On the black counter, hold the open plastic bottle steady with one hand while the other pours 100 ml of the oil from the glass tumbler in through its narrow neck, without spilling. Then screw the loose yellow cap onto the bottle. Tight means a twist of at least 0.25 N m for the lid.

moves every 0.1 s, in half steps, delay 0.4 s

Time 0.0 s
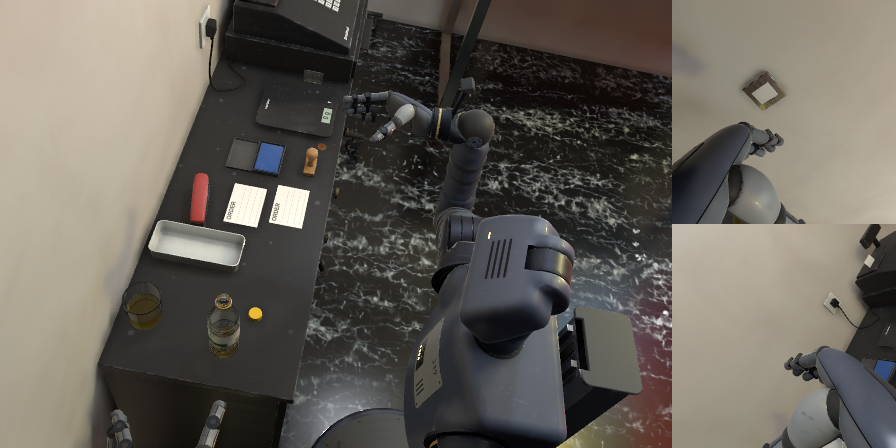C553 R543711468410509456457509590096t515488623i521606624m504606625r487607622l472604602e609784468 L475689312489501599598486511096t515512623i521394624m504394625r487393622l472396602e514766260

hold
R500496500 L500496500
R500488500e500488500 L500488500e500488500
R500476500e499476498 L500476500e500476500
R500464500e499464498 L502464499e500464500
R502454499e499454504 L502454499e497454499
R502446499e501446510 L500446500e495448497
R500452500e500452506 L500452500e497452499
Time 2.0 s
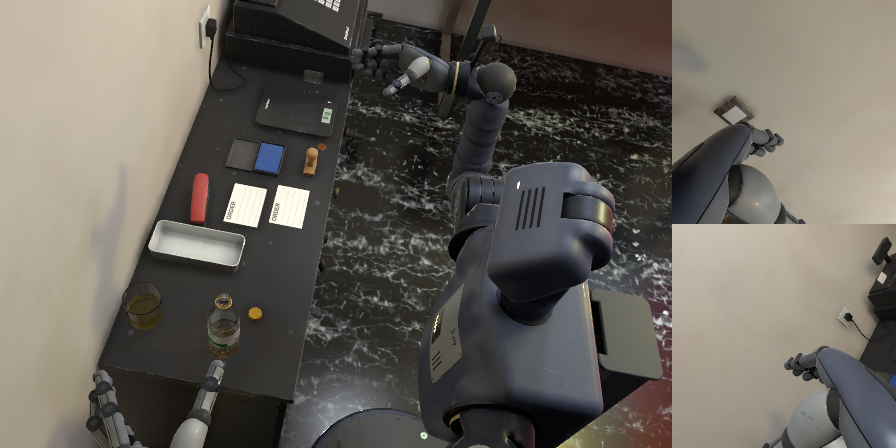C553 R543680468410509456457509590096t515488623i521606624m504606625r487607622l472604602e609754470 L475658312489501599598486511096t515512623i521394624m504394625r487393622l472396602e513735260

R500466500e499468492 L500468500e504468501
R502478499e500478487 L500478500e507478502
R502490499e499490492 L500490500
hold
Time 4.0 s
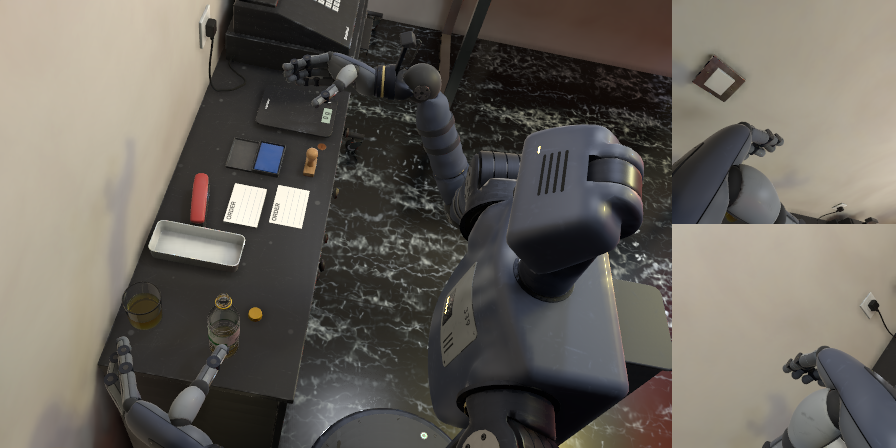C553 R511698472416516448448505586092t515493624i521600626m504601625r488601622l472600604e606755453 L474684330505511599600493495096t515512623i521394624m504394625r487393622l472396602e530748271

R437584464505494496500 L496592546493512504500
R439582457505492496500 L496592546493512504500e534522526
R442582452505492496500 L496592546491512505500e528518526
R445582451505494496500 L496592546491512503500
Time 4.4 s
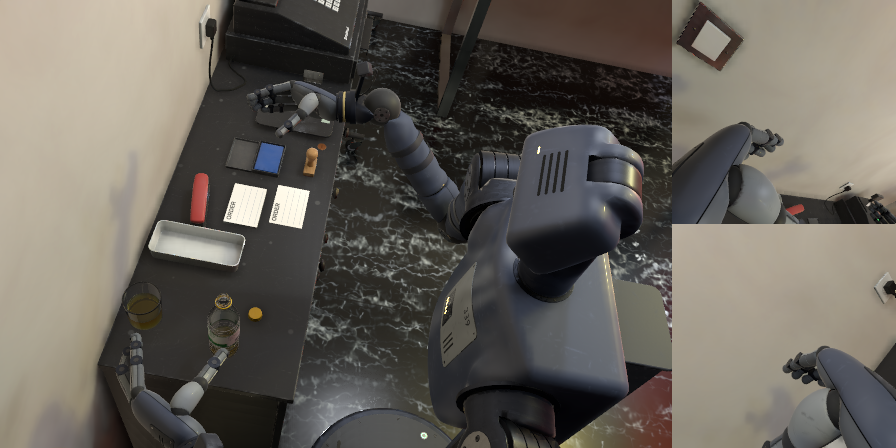C553 R495716467419520445444504583092t515493624i521600626m504601625r488601622l472601604e603759447 L473704340514516598599495486096t515512623i521394624m504394625r487393622l472396602e541757276

R449580448505494496500 L494592544492510503500
R450580445505494496500 L496594544493510504500
R451580443505494496500 L496592546493512504500e508504506
R452582444505494496500 L496594546493512504500e501500496
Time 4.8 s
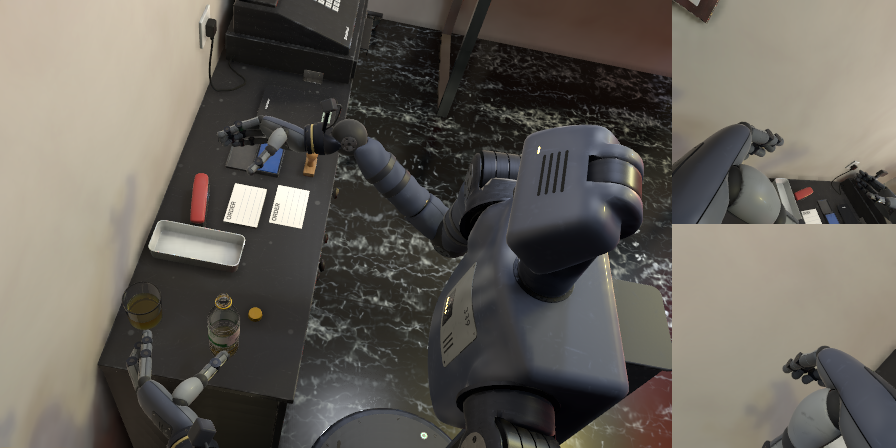C553 R481736456423525441439502579092t515493624i521600626m504601625r488601622l472601604e598763438 L473727351524523595597497476096t515512623i521394624m504394625r487393622l472396602e549762282

R452584446505492496500 L496594544493510504500
R453584448505494496500 L498594543492508503500
R454586450505494496500 L500592544492508503500e492498507
R457590453503494497500 L503594541495508504500e489496499
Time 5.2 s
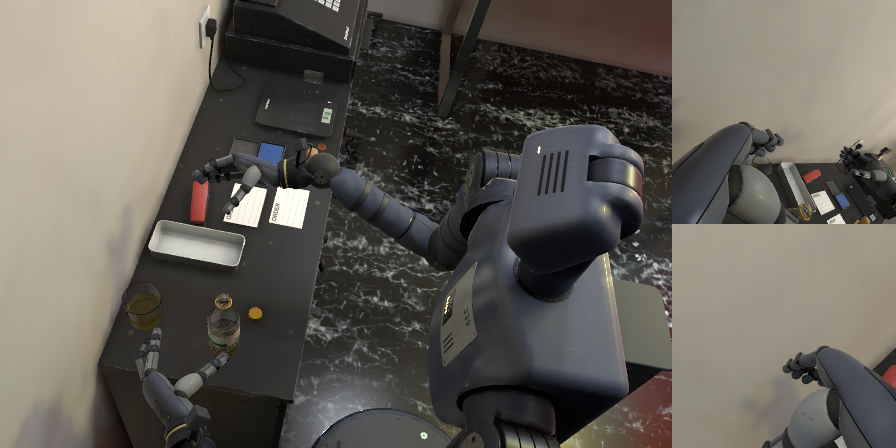C553 R471754444427529438436501576092t515493624i521600626m504601625r488601622l472601604e594766431 L472747361531528591595499468096t515512623i521394624m504394625r487393622l472396602e551763284

R462592456503496497500 L503596535495506504500e487496500
R469592464 L504590530e492498509
R477588474 L506584525498502501500e493498504
R483574487 L509568520e496500508
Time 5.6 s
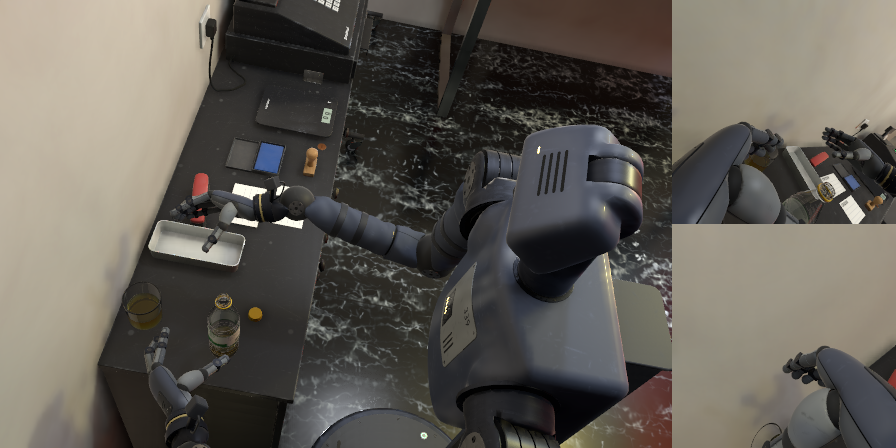C553 R461773434431533435432500573092t515493624i521600626m504601625r488601622l472600604e588766429 L472767370536533587592500462096t515512623i521394624m504394625r487393622l472396602e550763286

R489558491 L507552515e496500506
R495532497 L505528509e499498503
R500512500
hold
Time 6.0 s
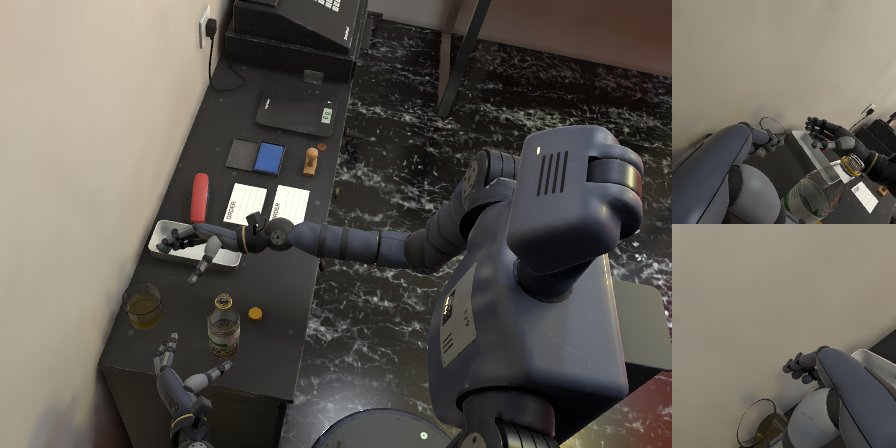C553 R456789428432534435431500573092t515493624i521600626m504601625r488601622l472600604e584765430 L474784375538534586592500460096t515512623i521394624m504394625r487393622l472396602e548762287

hold
hold
hold
hold
